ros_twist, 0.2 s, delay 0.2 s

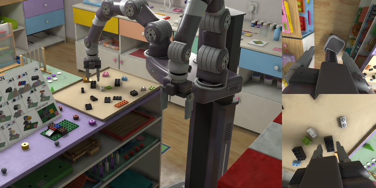R 198 -625 816, 0 1 -100, 87 -49 0, 47. L 301 279 1076, 0 0 -100, 30 -95 0, 94. Base. Camera 1083 1265 1777, -48 -75 -45, -85 53 1

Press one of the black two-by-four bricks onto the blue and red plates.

right_twist: {linear: {x: -0.002, y: 0.000, z: 0.000}, angular: {x: 0.00, y: 0.00, z: 0.00}}
right_gripper: {position: 0.048}
left_twist: {linear: {x: 0.002, y: 0.001, z: -0.001}, angular: {x: 0.00, y: 0.00, z: 0.00}}
left_gripper: {position: 0.094}
cmd_vel: {linear: {x: 0.000, y: 0.000}, angular: {z: 0.00}}
